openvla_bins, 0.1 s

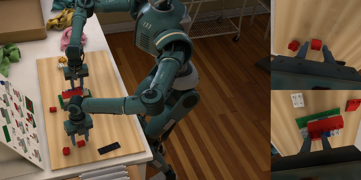R -280 -13 1772, -3 75 66, -95 19 -26, 31. L -235 215 1567, -2 76 65, 89 -28 36, 47. Base. Camera 2035, 3 -75 -66

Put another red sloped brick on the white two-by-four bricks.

128 128 128 128 128 128 41 128 129 129 128 128 128 108 128 128 128
